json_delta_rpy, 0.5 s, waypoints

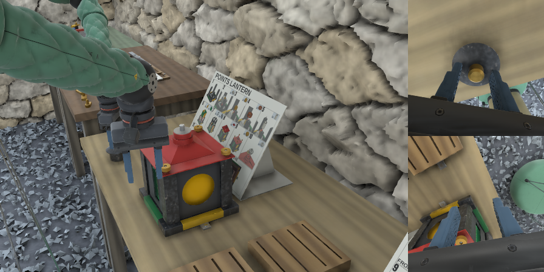R 447 -524 232, 0 1 -100, -97 24 0, 50. L 507 11 64, 0 0 -100, -57 -82 0, 42. Camera 250 -1220 660, 40 81 -43, 89 -46 -4

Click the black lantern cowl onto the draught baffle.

{"right": {"position": {"x": 0.1, "y": 0.0, "z": -0.1}, "rotation": {"roll": 0.0, "pitch": -0.1, "yaw": 0.0}}, "left": {"position": {"x": 0.7, "y": -1.0, "z": 1.6}, "rotation": {"roll": 0.2, "pitch": -0.4, "yaw": 0.0}, "grip": 0.00}}
